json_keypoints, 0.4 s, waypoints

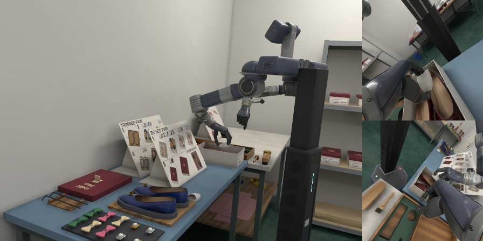R 406 -257 203, 4 -9 -99, -40 91 -10, 4, tips 15 33 125, 16 60 126, 6 43 74, -10 40 66, -22 39 60. L 386 -9 124, -21 -15 -97, 90 36 -25, 44, tips 15 -14 124, 23 -74 125, 6 -72 125, -10 -41 61, -22 -40 55. Base. Camera -727 1454 553, 70 -69 -16, -69 -72 6
{"right": {"points": [401.7, -245.4, 322.1, 410.8, -267.5, 203.9, 401.4, -245.9, 201.5], "thumb": [15.0, 33.2, 124.5], "index": [15.7, 60.3, 125.8], "middle": [6.1, 43.3, 74.0], "ring": [-9.8, 40.0, 65.7], "little": [-21.7, 39.1, 60.0]}, "left": {"points": [410.8, 8.8, 240.0, 414.6, 2.1, 116.1, 357.4, -20.6, 131.9], "thumb": [14.6, -14.1, 124.3], "index": [23.4, -73.6, 125.3], "middle": [6.4, -71.8, 125.4], "ring": [-10.0, -41.3, 60.7], "little": [-21.7, -40.4, 54.7]}, "base": [0.0, 0.0, 0.000]}

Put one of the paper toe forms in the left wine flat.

{"right": {"points": [401.3, -244.7, 322.5, 410.5, -267.1, 204.4, 401.0, -245.3, 201.9], "thumb": [15.1, 32.9, 124.6], "index": [16.0, 60.6, 125.9], "middle": [5.7, 43.3, 73.4], "little": [-21.5, 39.1, 60.1]}, "left": {"points": [424.9, 12.4, 238.6, 422.9, 3.3, 116.5, 378.9, -13.7, 128.2], "thumb": [15.8, -19.2, 124.1], "index": [23.9, -70.9, 125.7], "middle": [6.3, -70.3, 125.1], "ring": [-10.0, -41.4, 60.6], "little": [-21.4, -40.5, 54.5]}, "base": [0.0, 0.2, 0.000]}
